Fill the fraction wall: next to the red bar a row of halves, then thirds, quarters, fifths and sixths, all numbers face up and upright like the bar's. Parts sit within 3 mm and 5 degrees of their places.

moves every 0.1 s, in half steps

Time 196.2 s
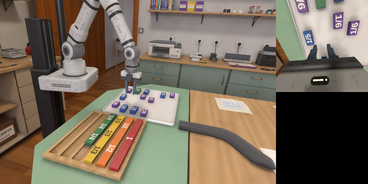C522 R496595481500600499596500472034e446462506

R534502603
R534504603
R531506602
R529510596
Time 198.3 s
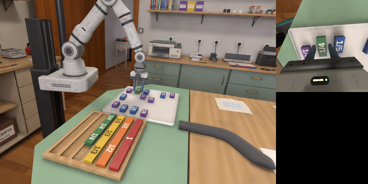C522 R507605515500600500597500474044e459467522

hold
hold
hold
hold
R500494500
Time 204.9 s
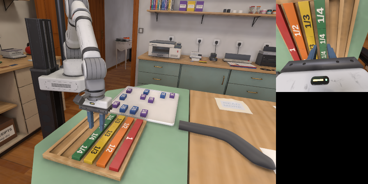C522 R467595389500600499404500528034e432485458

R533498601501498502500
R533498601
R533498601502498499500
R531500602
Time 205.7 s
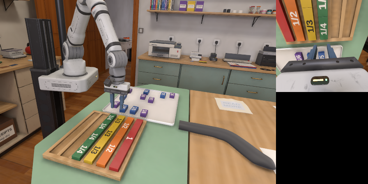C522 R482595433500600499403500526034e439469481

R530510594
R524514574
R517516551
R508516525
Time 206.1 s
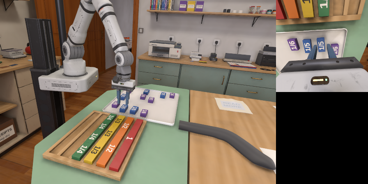C522 R487598449500600499403500525034e443467488

R501514508
R500508500
R500502500
R500500500
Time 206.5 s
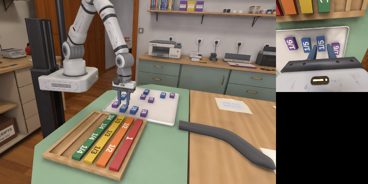C522 R487600450500600500403500525034e444468488

hold
R500502500500500500510
R501506497500498500500
R505514496
R503516497
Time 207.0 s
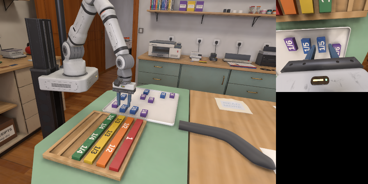C522 R488602449500600500403500525044e445469487

R502516499
R500514500
R500514500
R500510500
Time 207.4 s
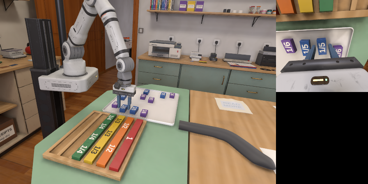C522 R488605449500600500403500525044e447471486

hold
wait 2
R500498500500500500479
hold
hold
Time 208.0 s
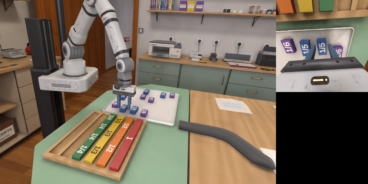C522 R488605449500600500403500525040e447471485

hold
hold
hold
R500486500
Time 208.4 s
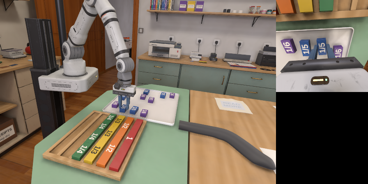C522 R488605449500600500403500525029e447471485

R500462500
R492452492500500500490
R480458478
R468472459500502500500
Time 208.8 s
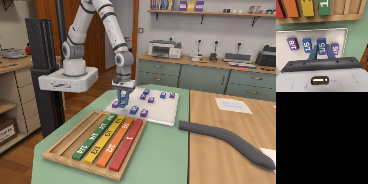C522 R486597447500600500403500524029e442467488

R455480445
R447488435500502500500
R444494432500504500500
R445500434
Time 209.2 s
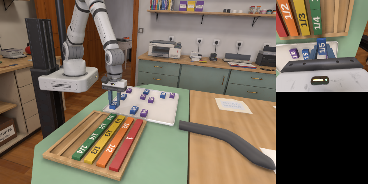C522 R477594436501600500403501526029e436466482

R445504436501502502500
R454506446501502502500
R465508458
R479510476498502501500
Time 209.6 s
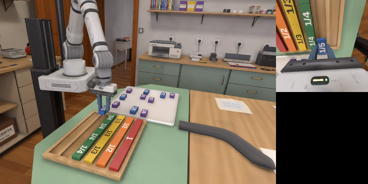C522 R467595423500600501404500528029e431469476

R492512490
R499510498
hold
hold
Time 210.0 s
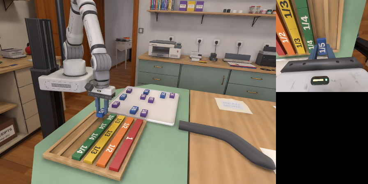C522 R465597421500600500404500529029e432470474

hold
R501510502
R500522504500498500500
R500526504
R501522502
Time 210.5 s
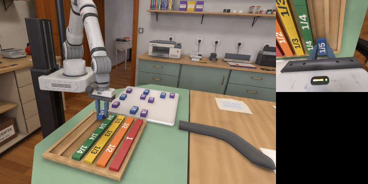C522 R465601422500600500404500528029e433472473

R501516502
R502510504
hold
hold
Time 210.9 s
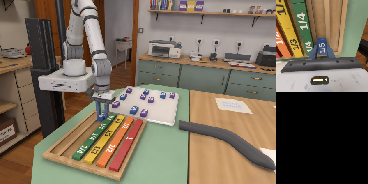C522 R465603422500600500404500528029e433473472

R501502502500500500510
R501502502500500500505
hold
hold
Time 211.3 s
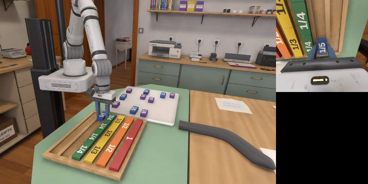C522 R465603422500600500404500528034e433473472

R498496501
R498480501
R503464503
R521464513
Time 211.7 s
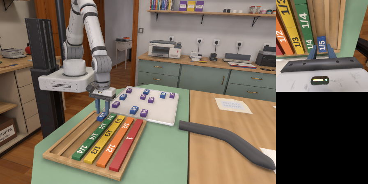C522 R466598423500600500404500528034e432471474

R540474524500502500500
R562484539
R579490549500502500500
R586496555500502500500
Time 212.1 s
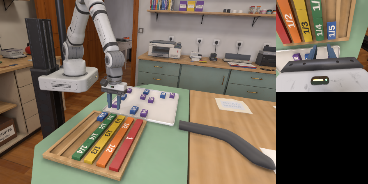C522 R480595432500600500404500529034e437469480

R588500555
R586504555502502499500
R582510552502504499500
R564514540
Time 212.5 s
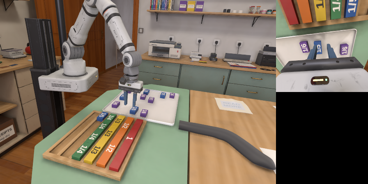C522 R498597443500600500405499531034e447471485

R544516527
R521514513
R507514506
R500508500
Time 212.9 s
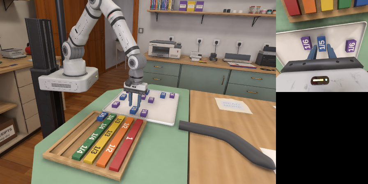C522 R502600446500600500405500531034e452474486

hold
hold
hold
R500512500500502500510
R500522500
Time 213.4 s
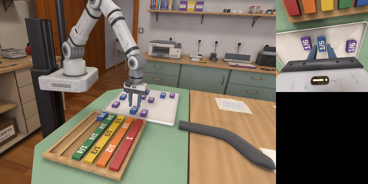C522 R502600446500600500405500532034e452475486

R500526500
R498520501
R498510501
hold
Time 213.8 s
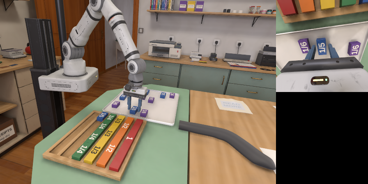C522 R502605446500600501405500532044e454477484

R500500500
hold
R500500500500500500479
hold
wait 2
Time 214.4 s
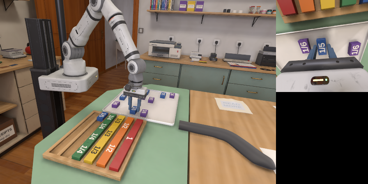C522 R502605446500600500405500532031e454477484

hold
hold
R500496500
R500474500
R497452497500500500490
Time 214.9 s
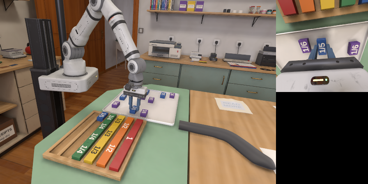C522 R502603446500600501405500532029e453476485

R482452484
R465468467500498500500
R444480448
R427484435
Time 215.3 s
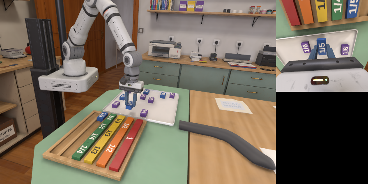C522 R495595439500600501405500531029e446472484

R422490426500498500500
R421496425
R422500426498498501500
R421502429498498501500
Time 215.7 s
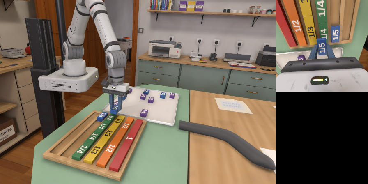C522 R478594423500600500405500530029e437471477

R423504428
R428504430500498500500
R443504446
R459508465
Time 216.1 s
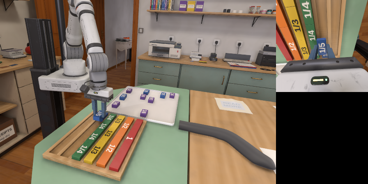C522 R464595410500600501404500529029e430473469

R482510482
R495512493
hold
hold
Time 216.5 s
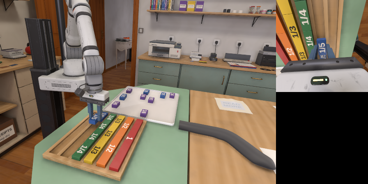C522 R460597407500600500404500529029e429475467

hold
R501510502500498500500
R501520502
R501524502
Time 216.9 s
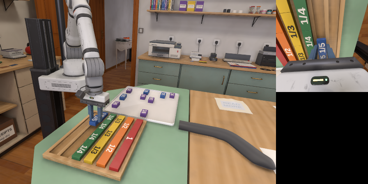C522 R460600407500600500404500528029e430476466

R501522502
R501516502
R502510504
hold
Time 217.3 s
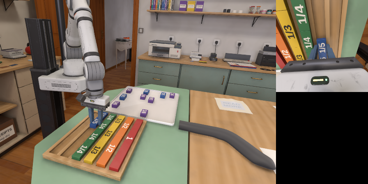C522 R461603408500600500404500528029e431478465

hold
hold
R499500503500500500510
R499500503500500500505
hold
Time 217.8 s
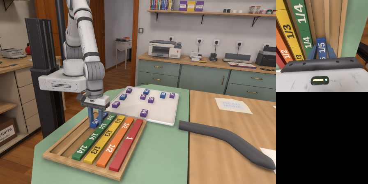C522 R460603408500600500404500528034e431477465

hold
R501490497
R501470497
R503462512
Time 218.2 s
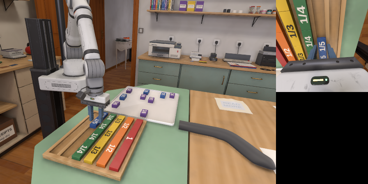C522 R461599408500600500404500528034e430476466

R509468537
R518480564500498500500
R528486588
R531492602
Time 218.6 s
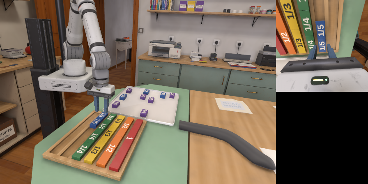C522 R465595423500600500404500527034e431469475

R532496608500498500500
R531498606
R531498606
R529500607502498499500
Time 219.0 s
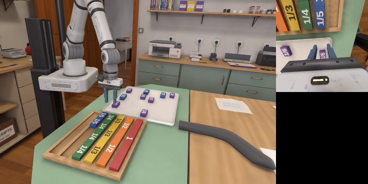C522 R471595443500600499404500526034e434463487

R529500607
R531500606
R531502606501498502500
R530504604
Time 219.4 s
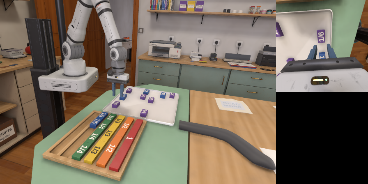C522 R479595469499600499403500525034e437459498

R531508602502498499500
R528510588
R519514568
R512516540
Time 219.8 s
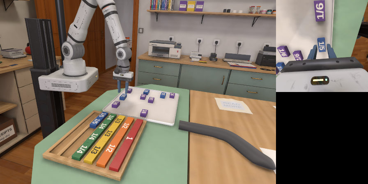C522 R483597485500600500403500524034e442459507

R505516517
R502510504
R499504498
hold
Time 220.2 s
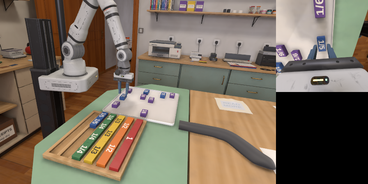C522 R484600487500600500403500524034e444460507

hold
R500500500
R500508500500498500510
R502520499
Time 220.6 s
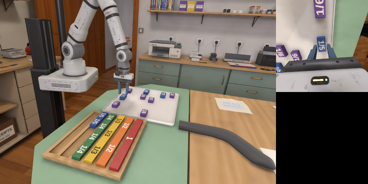C522 R484601487500600500403500524034e444460507

R501524497
R501522497
R498514501
R500506500
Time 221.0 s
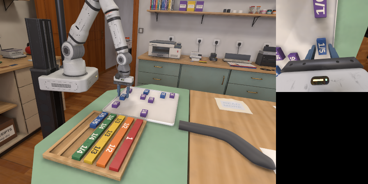C522 R484605487500600500403500523044e448463505

hold
R500500500
hold
R500500500500500500479
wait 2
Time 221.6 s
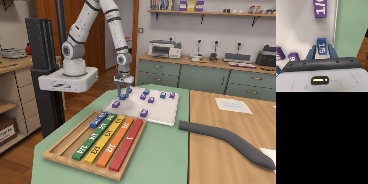C522 R484605487500600500403500523037e448463505

hold
hold
hold
R500486500
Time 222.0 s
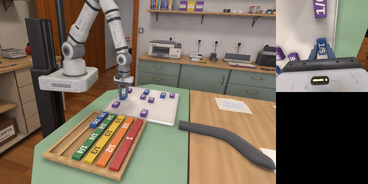C522 R484605487500600500403500523029e448463505

R500462500
R495450489498512501490
R489458468498532501500
R482472442500556500500
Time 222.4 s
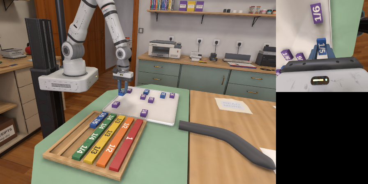C522 R483596482500600500408500539029e441459506

R477482419500578500500
R472488406500592500500
R470494402501596502500
R470498402499596503500
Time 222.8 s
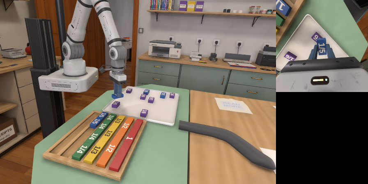C522 R477594462500600501452499588029e436459498

R470500402498596501500
R471500404498596501500
R472500401498596501500
R472500401498596501500
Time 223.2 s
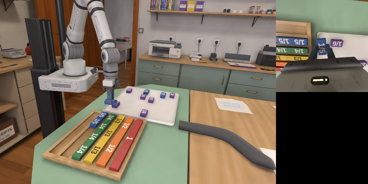C522 R471594441500600500522500598029e434463487

R471500404498596501500
R471500404501596502500
R472500401500596500500
R472502401498596501500
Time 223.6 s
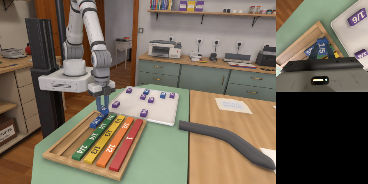C522 R464594420500600501580499560029e431468476

R470502402498596501500
R471502404498596501500
R472504406498594501500
R475506419498580501500
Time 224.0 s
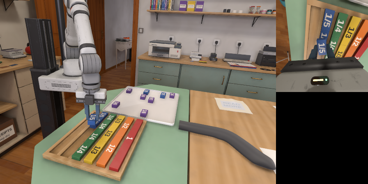C522 R458595400500600500600500494029e428476465

R481506439500560500500
R489508463500538500500
R496512484
R499510498
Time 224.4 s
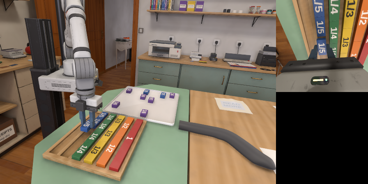C522 R456597393500600500596500471029e427481460

hold
R501500502500500500500
hold
hold
R500510500
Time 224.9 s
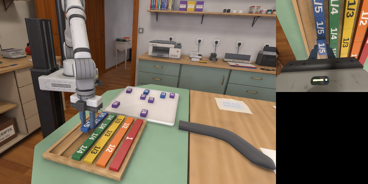C522 R456597393500600500596500471029e427481460

R500520500
R501524502
R501522502
R502516504
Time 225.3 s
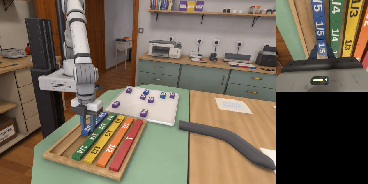C522 R456602393500600500596500472029e428483458

R502510504
hold
hold
R501500502500500500510
R501500502500500500505
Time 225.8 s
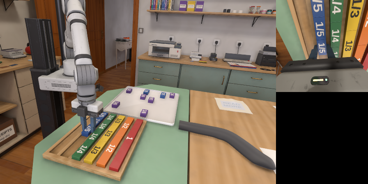C522 R456603394500600500596500472029e428484458

hold
hold
R498490501
R498472501
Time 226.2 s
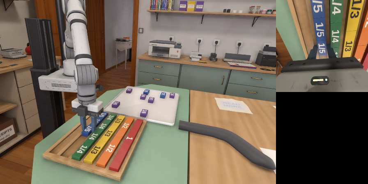C522 R456602394500600500596500472034e428483458

R507462512
R518470534
R534480560
R545486583
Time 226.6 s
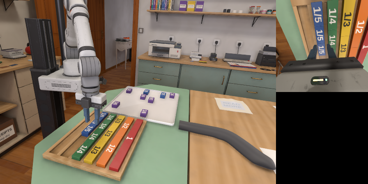C522 R460596401500600500596500472034e429477464

R553490597
R555496601
R555498601
R555498601
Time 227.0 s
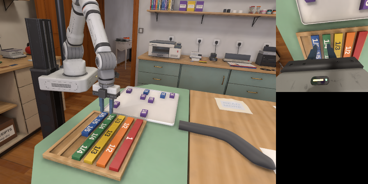C522 R470595419500600499596500472034e434470476

R555500601
R555500601
R555500601
R553498601
